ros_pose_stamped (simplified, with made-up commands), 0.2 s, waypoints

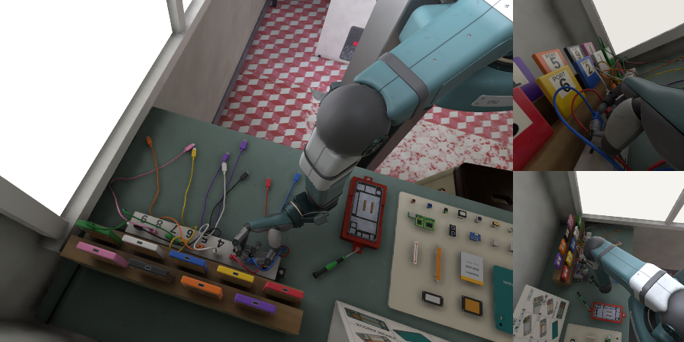R 283 -439 851, 82 -47 -31, -46 -88 11, 5, tips 18 32 107, 18 61 108, 7 42 72. Base. Camera 414 -503 1599, -43 15 -89, 18 98 7
pose: {position: {x: 0.2834, y: -0.4395, z: 0.8513}, orientation: {x: 0.793, y: -0.162, z: 0.557, w: 0.185}}
gripper: {position: 0.0048}
thumb: {thumb_x: 0.0178, thumb_y: 0.0321, thumb_z: 0.1067}
index: {index_x: 0.0181, index_y: 0.0613, index_z: 0.1077}
middle: {middle_x: 0.0067, middle_y: 0.0425, middle_z: 0.0716}
base: {forward: 0.0000, left: 0.0000, turn_left: 0.000}

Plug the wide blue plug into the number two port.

pose: {position: {x: 0.2842, y: -0.4399, z: 0.8525}, orientation: {x: 0.793, y: -0.165, z: 0.558, w: 0.179}}
gripper: {position: 0.0088}
thumb: {thumb_x: 0.0168, thumb_y: 0.0296, thumb_z: 0.1067}
index: {index_x: 0.0171, index_y: 0.0653, index_z: 0.1077}
middle: {middle_x: 0.0067, middle_y: 0.0426, middle_z: 0.0730}
base: {forward: -0.0002, left: 0.0000, turn_left: 0.000}
